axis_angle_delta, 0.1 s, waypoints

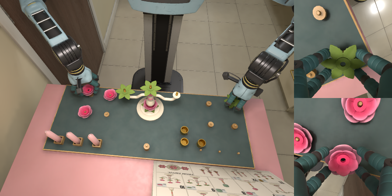R 410 -297 59, 0 0 -100, 32 -95 0, 41, tips 19 -28 131, 19 29 131, -19 28 131, -19 -28 131. L 418 311 62, 0 0 -100, -87 50 0, 37, tips 19 27 131, 19 -27 131, -19 -27 131, -19 27 131. Base. Camera 783 -6 696, -48 -5 -87, -9 100 -1

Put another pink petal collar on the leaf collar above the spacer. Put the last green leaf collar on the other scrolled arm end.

right position: 0.0 0.0 0.0; gripper: 2.6; thumb: 0.0 0.3 -0.1; index: 0.0 -0.6 -0.1; middle: 0.0 -0.5 -0.1; ring: 0.0 0.5 -0.1
left position: 1.8 -6.2 3.3; rotation: -0.02 0.60 -0.80 0.5; gripper: 2.2; thumb: 0.0 -0.2 0.0; index: 0.0 0.4 -0.1; middle: 0.0 0.4 -0.1; ring: 0.0 -0.4 -0.1
base: 0.1 0.0 0.0
